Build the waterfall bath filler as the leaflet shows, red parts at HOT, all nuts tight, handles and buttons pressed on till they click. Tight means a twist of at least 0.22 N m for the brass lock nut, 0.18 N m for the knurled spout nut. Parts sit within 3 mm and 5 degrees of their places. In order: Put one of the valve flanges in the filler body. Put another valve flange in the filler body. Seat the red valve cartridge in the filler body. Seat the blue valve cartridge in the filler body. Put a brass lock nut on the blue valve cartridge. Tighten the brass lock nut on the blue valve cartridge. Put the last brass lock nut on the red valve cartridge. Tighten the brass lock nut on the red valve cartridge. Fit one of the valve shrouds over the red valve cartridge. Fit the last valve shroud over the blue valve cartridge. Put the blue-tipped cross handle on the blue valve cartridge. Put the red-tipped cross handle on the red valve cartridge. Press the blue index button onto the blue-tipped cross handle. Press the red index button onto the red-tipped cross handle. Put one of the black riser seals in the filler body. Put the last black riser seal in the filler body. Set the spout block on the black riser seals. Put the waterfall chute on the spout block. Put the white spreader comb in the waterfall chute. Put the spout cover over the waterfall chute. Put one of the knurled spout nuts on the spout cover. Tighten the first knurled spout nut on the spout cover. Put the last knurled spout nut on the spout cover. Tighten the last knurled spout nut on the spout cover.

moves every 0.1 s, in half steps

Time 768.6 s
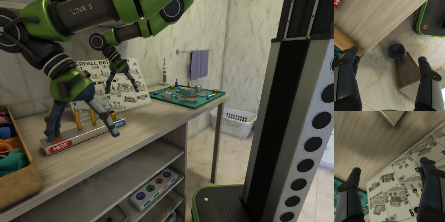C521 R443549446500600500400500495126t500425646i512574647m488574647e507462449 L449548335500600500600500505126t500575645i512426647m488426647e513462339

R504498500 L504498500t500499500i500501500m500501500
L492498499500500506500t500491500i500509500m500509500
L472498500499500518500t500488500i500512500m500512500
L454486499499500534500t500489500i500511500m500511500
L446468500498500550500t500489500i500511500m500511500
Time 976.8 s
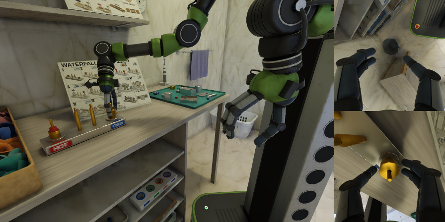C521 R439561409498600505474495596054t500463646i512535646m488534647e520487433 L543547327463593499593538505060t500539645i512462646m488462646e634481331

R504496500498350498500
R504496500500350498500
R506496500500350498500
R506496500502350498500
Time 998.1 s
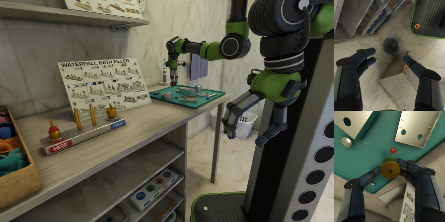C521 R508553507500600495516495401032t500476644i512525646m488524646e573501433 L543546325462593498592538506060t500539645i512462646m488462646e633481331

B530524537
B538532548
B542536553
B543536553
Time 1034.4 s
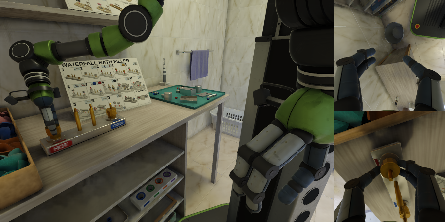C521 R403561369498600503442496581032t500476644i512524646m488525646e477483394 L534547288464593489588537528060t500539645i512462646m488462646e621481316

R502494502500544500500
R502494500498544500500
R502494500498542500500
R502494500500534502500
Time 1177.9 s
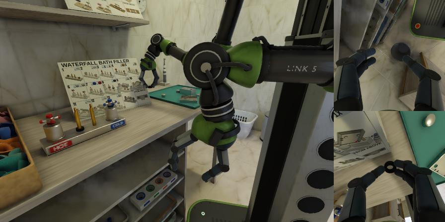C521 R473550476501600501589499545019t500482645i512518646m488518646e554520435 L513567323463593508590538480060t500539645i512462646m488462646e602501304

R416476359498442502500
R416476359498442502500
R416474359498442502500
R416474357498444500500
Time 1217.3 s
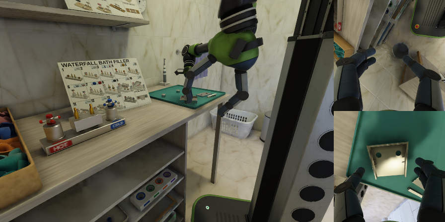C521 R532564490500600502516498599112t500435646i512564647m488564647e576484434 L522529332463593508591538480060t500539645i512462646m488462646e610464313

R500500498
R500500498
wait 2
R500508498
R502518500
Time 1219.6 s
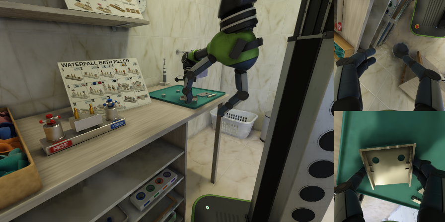C521 R532574489501600501517498599098t500441646i512558647m488556647e574484437 L522529332463593508591538480060t500539645i512462646m488462646e610464313

Rt500499500m500495500
Rt500507501i500493501m500494501
Rt500517501i500485501m500488501
Rt500525500i500480500m500482501
hold
Rt500524499i500480500m500481500
hold
R500496500
R500494500
R500490500
R500484500
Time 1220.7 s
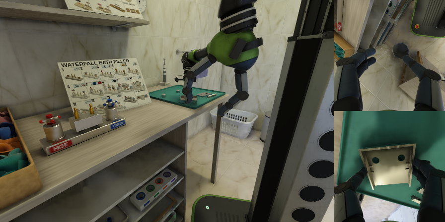C521 R532574490501600501517498599094t500444645i512555647m488555647e574484437 L522529332463593508591538480060t500539645i512462646m488462646e610464313

R502478498
R502470498
R502458498
R500448498502500500500
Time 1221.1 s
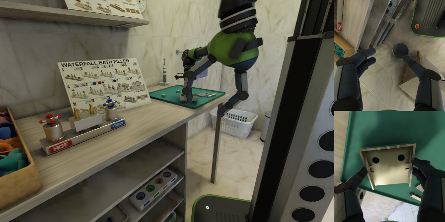C521 R532569490501600502517498599094t500444645i512555647m488555647e575484436 L522529332463593508591538480060t500539645i512462646m488462646e610464313

R500446498
R500456498502502502500
R500470498502502502500
hold
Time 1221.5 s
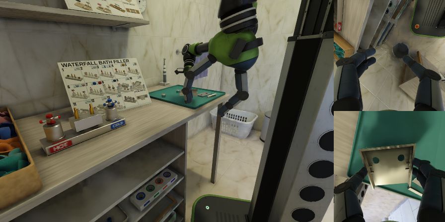C521 R532562489500600503517497598094t500444645i512555647m488555647e577484433 L522529332463593508591538480060t500539645i512462646m488462646e610464313

hold
hold
hold
B502504500
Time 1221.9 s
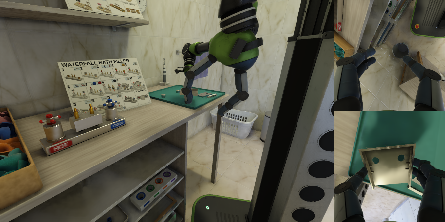C521 R532562489500600503518497598094t500444645i512555647m488555647e577484433 L522529332463593508590538480060t500539645i512462646m488462646e610464313

B508514500
B517527499
B523538499
B525542499
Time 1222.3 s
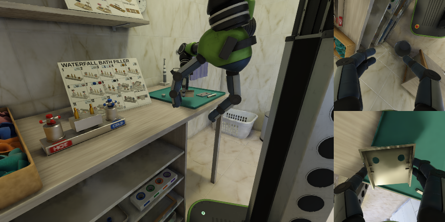C521 R523562479499600503518498598094t500444645i512555647m488555647e569484424 L513529322463593508590538480060t500539645i512462646m488462646e602464306

B523538499
B517527499
B507513499
hold
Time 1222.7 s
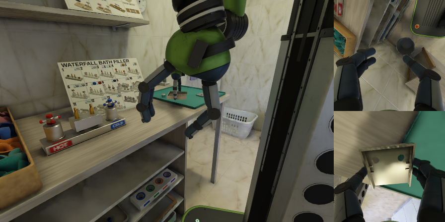C521 R513561469500600504518496598094t500444645i512555647m488555647e559484414 L502530312464593509591537480060t500539645i512462646m488462646e592464294

hold
hold
hold
hold
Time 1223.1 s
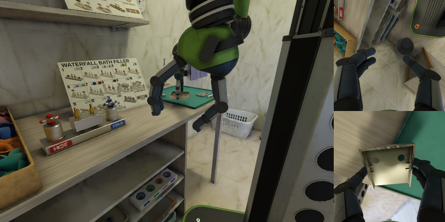C521 R516562472499600503518498598094t500444645i512555647m488555647e560484414 L505529315463593508590538479060t500539645i512462646m488462646e593464295

hold
hold
hold
hold
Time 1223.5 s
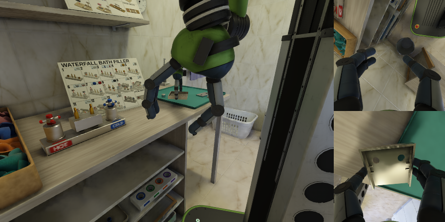C521 R515562471500600503518497598094t500444645i512555647m488555647e560484414 L504529313464593509590537480060t500539645i512462646m488462646e592464294

R502476498506504502500
R493452489510506505500
R466432467510510505500
R440428441502512502500
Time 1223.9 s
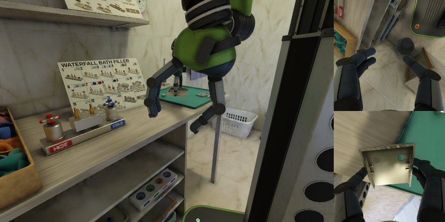C521 R512555469498600507522493597094t500444645i512555647m488555647e562484410 L504529314463593508590538480060t500539645i512462646m488462646e593464294

R412436419496514500500
R395450404490514497500
R382464395490516497500
R376472388492518499500
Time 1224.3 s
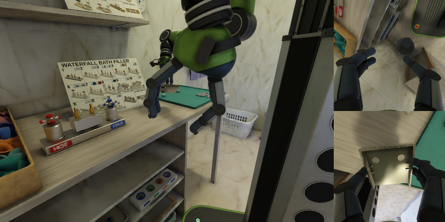C521 R496547454501600504530496595094t500444645i512555647m488555647e564484410 L504529314463593509590538480060t500539645i512462646m488462646e593464294

R374476384496520500500
R374478382498522502500
R376478382498522502500
R376478382498522502500
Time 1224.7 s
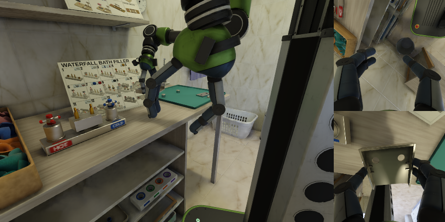C521 R476544435502600504541496591094t500444645i512555647m488555647e562484413 L504529314463593509590538480060t500539645i512462646m488462646e592464294

R374478384496522502500
R374478384498522502500
R374478384498524502500
R374478384498524504500
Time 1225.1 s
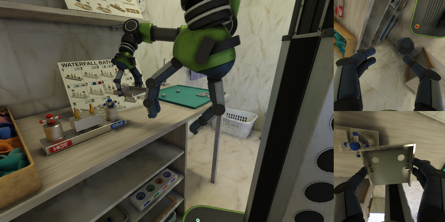C521 R457541416502600503552496586094t500444645i512555647m488555647e552484416 L504529314463593509590538480060t500539645i512462646m488462646e593464294

R374478384498522504500
R374478384498522504500
R378480387498522502500
R384486393498520502500
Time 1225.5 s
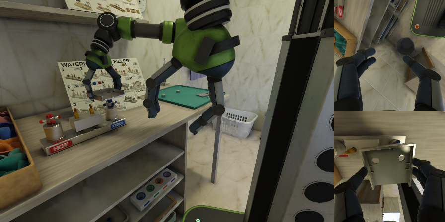C521 R440538400502600502561497580094t500444645i512555647m488555647e536481414 L504529314463593509590538480060t500539645i512462646m488462646e593464294

R401498408498518502500
R419510428500514502500
R449520454
R474524478
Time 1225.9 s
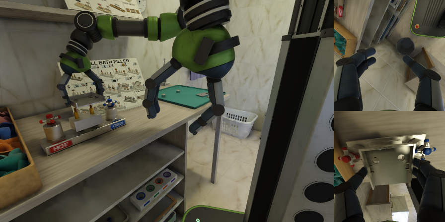C521 R425540386502600502567497574094t500444645i512555647m488555647e522476410 L504529314464593509590537480060t500539645i512462646m488462646e593464294

R493520491500502502500
hold
R502504500
hold
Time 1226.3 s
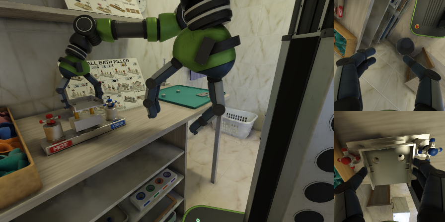C521 R425543386502600501568498574094t500444645i512555647m488555647e521476409 L504529314463593509590538480060t500539645i512462646m488462646e593464294

hold
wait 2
R502498502
R502500504498500500500
R502504504
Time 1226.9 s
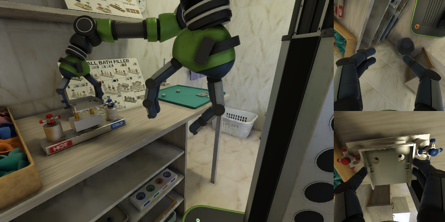C521 R425543386502600501568498574094t500444645i512555647m488555647e521476409 L504529314463593509590538480060t500539645i512462646m488462646e593464294

R502508502
R502510500
R502512500
R502512500
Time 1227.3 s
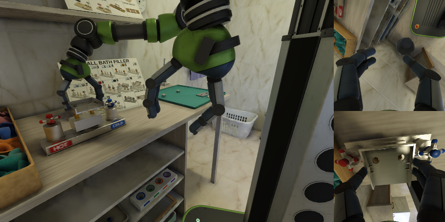C521 R425545386502600501568498574094t500444645i512555647m488555647e520475409 L504529314463593509590538480060t500539645i512462646m488462646e593464294

R502512500
R502512500
R502512500
R502512500
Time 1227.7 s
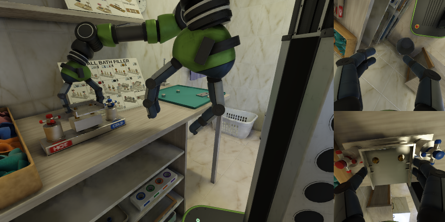C521 R425547386502600501568498574094t500444645i512555647m488555647e520475409 L504529314463593509590538480060t500539645i512462646m488462646e593464294

R502512500
R502514500
R502512500
R502512500
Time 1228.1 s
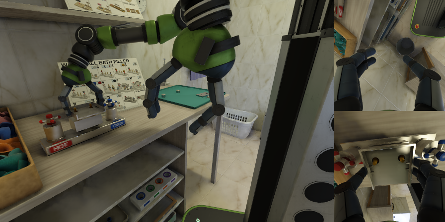C521 R424550386502600501568498574094t500444645i512555647m488555647e519475409 L504529314463593509590538480060t500539645i512462646m488462646e593464294

R502514502
R502514502
R502512502
R502512500
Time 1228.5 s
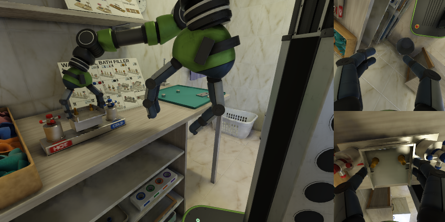C521 R425552386502600501568498574094t500444645i512555647m488555647e518475409 L504529314464593509590537480060t500539645i512462646m488462646e593464294

R502512500
R502512500
R502512500
R502508500
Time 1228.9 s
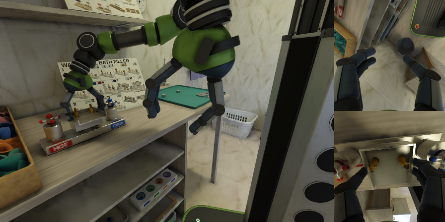C521 R425555386502600501568498574094t500444645i512555647m488555647e518474409 L504529314463593509590538480060t500539645i512462646m488462646e593464294

hold
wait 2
R500498500
hold
hold
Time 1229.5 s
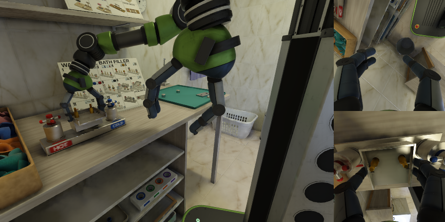C521 R424555386502600501568498574094t500444645i512555647m488556647e517474409 L504529314463593509590538480060t500539645i512462646m488462646e593464294

hold
hold
R502498500
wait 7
R502500500t500517501i500486501m500486501
R502502500t500505500i500496500m500496500
R502504502t500499500i500501500m500501500
Rt500498500i500502500m500502500
R502504502t500497500i500503500m500503500
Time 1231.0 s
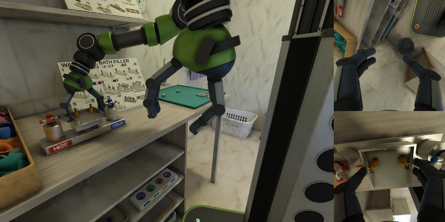C521 R424555386502600501568498574099t500442645i512558646m488558646e517474409 L504529314463593509590538480060t500539645i512462646m488462646e593464294

Rt500497500i500503500m500503500
Ri500501500m500501500
Rt500498500
hold
R502496500
R502490500
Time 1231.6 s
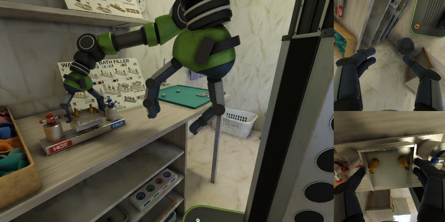C521 R424556386502600501568498574103t500439645i512559646m488560646e517474409 L504529314463593509590538480060t500539645i512462646m488462646e593464294

R502474500i500501500
R504452502
R514426507
R523410516
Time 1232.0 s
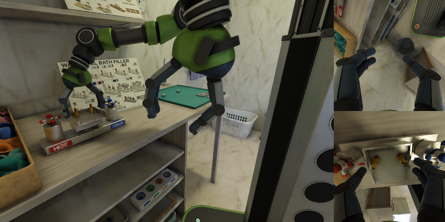C521 R425549386502600501568498574104t500439645i512560647m488560646e520475409 L504529314464593509590537480060t500539645i512462646m488462646e593464294

R534422525
R538446527
R530472522
hold
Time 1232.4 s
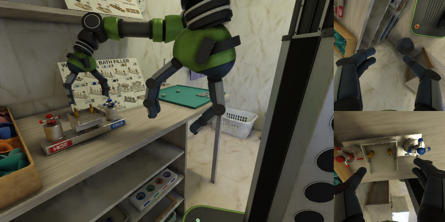C521 R430539390502600501568499574104t500439645i512560647m488560646e526478411 L504529314463593509590538480060t500539645i512462646m488462646e593464294

hold
hold
hold
hold
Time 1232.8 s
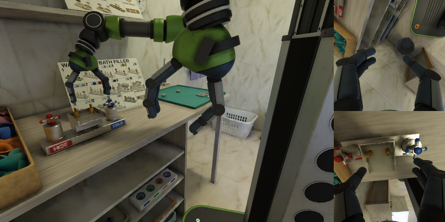C521 R430539391502600501568498574104t500439645i512560647m488559646e527478411 L504529314464593509590537480060t500539645i512462646m488462646e593464294

hold
hold
R504498500
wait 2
R504496502t500502500i500499500m500499500
R508480507500498500500t500510500i500491500m500490500
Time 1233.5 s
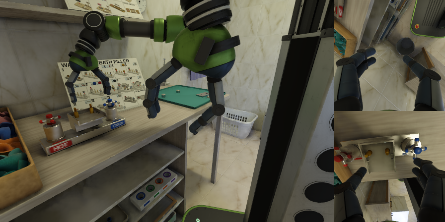C521 R431539391502600501568498574102t500440645i512560647m488559646e527479412 L504529314463593509590538480060t500539645i512462646m488462646e593464294

R515464517500494500500t500513500i500488500m500487500
R535464547500486500500t500513500i500488500m500487500
R556476578500478500500t500513500i500488500m500488500
R576494606500470500500t500513500i500488500m500488500
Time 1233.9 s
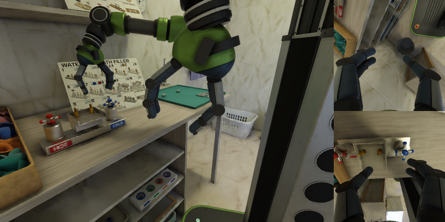C521 R434534397502600501563498578074t500454645i512546647m488545646e531480413 L504529314464593509590537480060t500539645i512462646m488462646e593464294

R589508623500464500500t500512500i500488500m500488500
R597516628502462500500t500512500i500488500m500488500
R601520628502462498500t500512500i500488500m500488500
R603522626502462498500t500512500i500488500m500488500
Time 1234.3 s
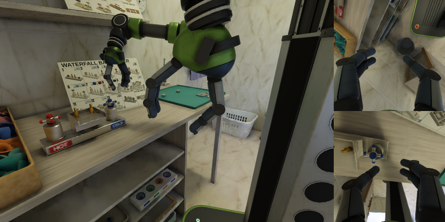C521 R450536420501600502544498590042t500471645i512530647m488529647e541482418 L504529314463593509590538480060t500539645i512462646m488462646e593464294

R605524624502462498500t500512500i500488500m500488500
R609524620502462498500t500505500i500489500m500495500
R613524619502462498500t500504500i500495500m500495500
R616522617504462498500t500501500i500499500m500499500
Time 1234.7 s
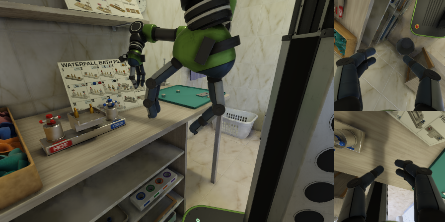C521 R467540440501600502524498597024t500479645i512520647m488521647e549484419 L504529314463593509590538480060t500539645i512462646m488462646e593464294

R620524613506464500500t500506498i500497499m500495499
R624522608512468507500t500501500i500498500m500498500
R629524602519474511500t500505499i500495499m500496499
R633522596527476514500t500498501i500501500m500501500
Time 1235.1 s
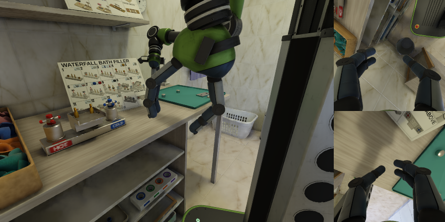C521 R486544458495600508508492599017t500483645i512517646m488517646e556484417 L504529314463593509590538480060t500539645i512462646m488462646e593464294

R635522592531476512500i500500501m500500501
R638522589534472507500i500501501m500501501
R640522587532468500500
R642522585531462494500
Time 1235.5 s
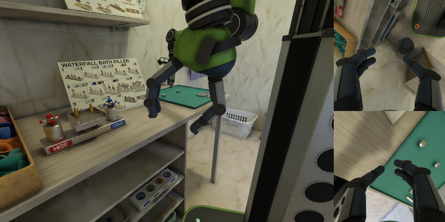C521 R508548473487596523493476597020t500481645i512518647m488518647e564484409 L504529314463593509590538480060t500539645i512462646m488462646e593464294

R642522583527458488500
R645522579521456484500
R645522577516454479500
R647520575506456476500
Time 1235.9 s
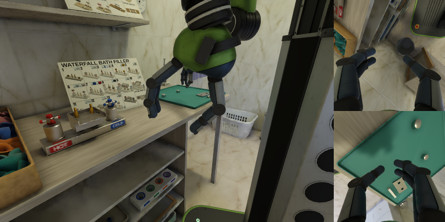C521 R530551486486594530468467589020t500481645i512518647m488518647e564484405 L504529314463593509590538480060t500539645i512462646m488462646e593464294

R649520573498456474500
R651520573490460475500
R649522571482464477500
R645524571473470482500
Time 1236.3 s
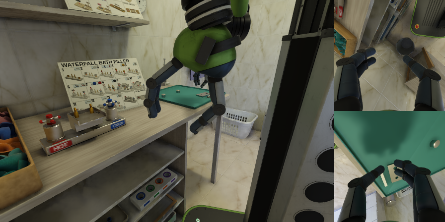C521 R554555498491597522446477581020t500481645i512518647m488518647e560484413 L504529314463593509590538480060t500539645i512462646m488462646e593464294

R637526566469476486500
R620530557473482490500
R595534543479486492500
R560536527
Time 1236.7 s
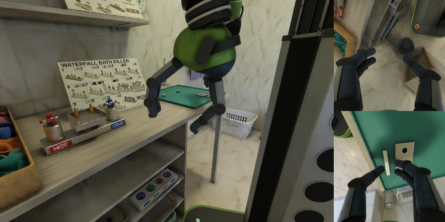C521 R572560507494600506437491577020t500481645i512518647m488518647e560483431 L504529314463593509590538480060t500539645i512462646m488462646e593464294

R531532514494496496500
R512524505
hold
hold
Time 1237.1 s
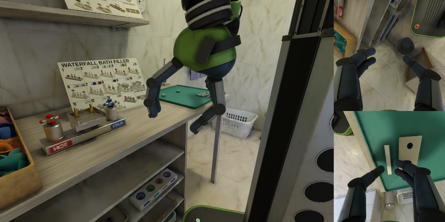C521 R574564508495600505436493577020t500481645i512518647m488518647e561482436 L504529314463593509590538480060t500539645i512462646m488462646e593464294

hold
R500500498
hold
R500500498
hold
R500504498
R500514498
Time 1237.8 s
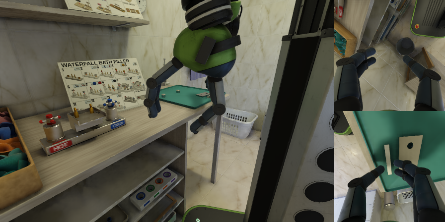C521 R574565508496600505436493577020t500481645i512518647m488518647e561482436 L504529314463593509590538480060t500539645i512462646m488462646e593464294

R500526498
R500538500
R498544500
R498542500
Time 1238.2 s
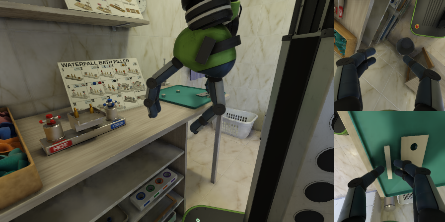C521 R574571508496600505436494577020t500481645i512518647m488518647e561481439 L504529314463593509590538480060t500539645i512462646m488462646e593464294

R498534498
R500522498
R500512498
hold
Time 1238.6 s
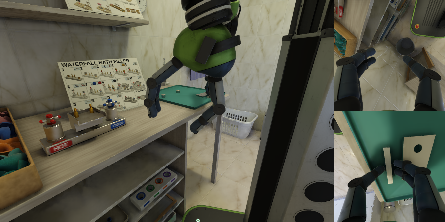C521 R574574508496600505436494577020t500481645i512518647m488518647e561480441 L504529314463593509590538480060t500539645i512462646m488462646e593464294

hold
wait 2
Rt500504501i500494500m500494500
hold
Rt500504500i500494499
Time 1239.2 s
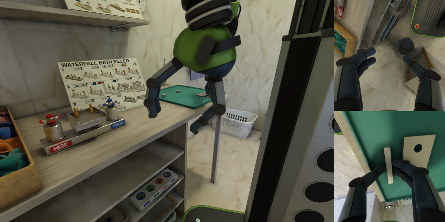C521 R574574508496600505436494577014t500483646i512514647m488515647e561480441 L504529314463593509590538480060t500539645i512462646m488462646e593464294

Rt500505500i500494500m500494500
Rt500505500i500494500m500494500
Rt500501500i500499500m500499500
Rt500503498i500497498m500497498
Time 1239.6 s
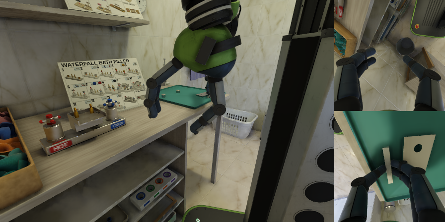C521 R574574508496600505436494577009t500485646i512511648m488511648e561480441 L504529314463593509590538480060t500539645i512462646m488462646e593464294

Rt500507497i500495497m500495497
R500504498500500500500t500509496i500493497m500493497
hold
Rt500508497
